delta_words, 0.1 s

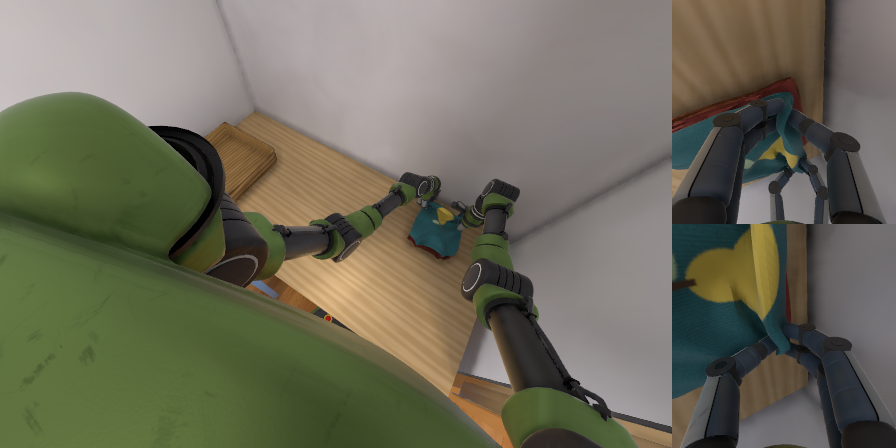R 508 809 435, 20 89 41, 50 -45 74, 0, tips 0 -12 144, 12 6 146, -12 2 146. L 388 810 512, 35 94 4, 76 -30 58, 1, tips 0 11 144, 12 -8 146, -12 -8 146. Base. Camera 895, 0 89 45, 100 0 0

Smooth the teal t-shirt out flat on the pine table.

R near 1t500520489i500482490m500483491 L right 0 close 1t500480490i500517492m500516492 B500500500
